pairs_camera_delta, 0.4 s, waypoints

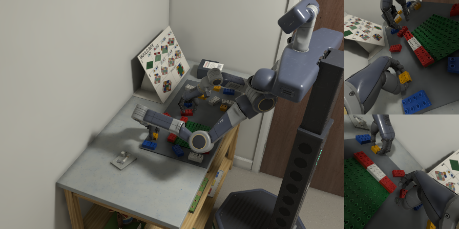R 86 -23 1966, -3 79 62, -99 -12 11, 33, tips 15 24 125, 24 72 126, 7 72 126, -10 40 63, -22 39 57. L -90 98 1880, -3 79 62, -36 57 -74, 29, tips 15 -24 125, 24 -68 126, 6 -68 126, -10 -40 66, -21 -39 59. Base. Camera 1269, 3 -79 -62

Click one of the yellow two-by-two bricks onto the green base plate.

R: position x=+47 y=-30 z=+40 rotation rx=+0.4 ry=-13.3 rz=-10.3 grip=+5 thumb thumb_x=+0 thumb_y=-4 thumb_z=+0 index index_x=+0 index_y=+2 index_z=+0 middle middle_x=+0 middle_y=+2 middle_z=+0 ring ring_x=+0 ring_y=+0 ring_z=+3 little little_x=+0 little_y=+0 little_z=+2 | L: position x=+0 y=-6 z=-5 rotation rx=+0.0 ry=+0.5 rz=+0.2 grip=-18 thumb thumb_x=+3 thumb_y=-31 thumb_z=-11 index index_x=-2 index_y=+14 index_z=-4 middle middle_x=-1 middle_y=+13 middle_z=-5 ring ring_x=+0 ring_y=+0 ring_z=-4 little little_x=+1 little_y=+0 little_z=-4 | base forward=+0 left=+0 turn_left=+0.0
